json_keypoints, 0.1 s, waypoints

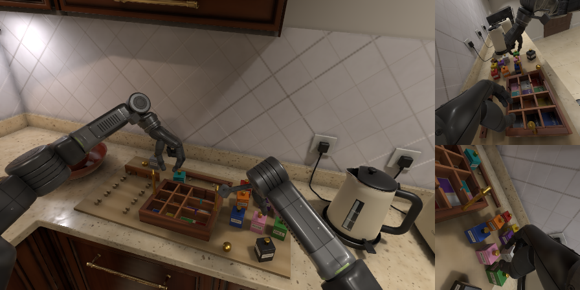R 569 -256 111, 11 -31 -94, 94 35 -1, 14, tips 15 26 124, 15 67 126, 6 43 75, -10 40 66, -21 39 60. L 600 64 148, -25 -9 -96, -32 95 0, 20, tips 15 -29 124, 24 -64 125, 6 -64 125, -10 -40 66, -22 -39 60. Base. Camera 46 -227 588, 85 20 -49, 28 -96 8
{"right": {"points": [555.9, -219.0, 224.8, 553.0, -262.2, 111.6, 585.1, -250.4, 111.4], "thumb": [15.0, 26.1, 124.1], "index": [15.3, 67.2, 125.6], "middle": [6.1, 43.4, 74.6], "ring": [-10.0, 40.4, 65.9], "little": [-21.3, 39.0, 59.6]}, "left": {"points": [629.7, 74.6, 263.8, 593.4, 83.0, 148.0, 606.0, 45.1, 148.1], "thumb": [14.9, -29.4, 124.2], "index": [23.7, -64.2, 125.0], "middle": [6.2, -64.3, 125.0], "ring": [-9.8, -40.0, 66.3], "little": [-21.6, -39.0, 59.9]}, "base": [0.0, 0.0, 0.000]}

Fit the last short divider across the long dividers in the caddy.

{"right": {"points": [557.4, -219.1, 209.0, 554.7, -263.1, 96.0, 587.7, -251.0, 96.0], "thumb": [15.5, 26.0, 123.9], "index": [15.0, 67.5, 125.6], "middle": [6.6, 43.4, 73.9], "ring": [-10.1, 40.6, 65.8], "little": [-21.2, 39.1, 58.9]}, "left": {"points": [645.0, 92.6, 262.2, 609.7, 96.6, 145.8, 628.6, 60.8, 145.9], "thumb": [15.4, -29.3, 124.2], "index": [23.8, -64.3, 125.0], "middle": [6.6, -64.4, 125.0], "ring": [-10.0, -40.8, 66.1], "little": [-21.4, -39.0, 60.0]}, "base": [-0.7, 0.1, 0.000]}
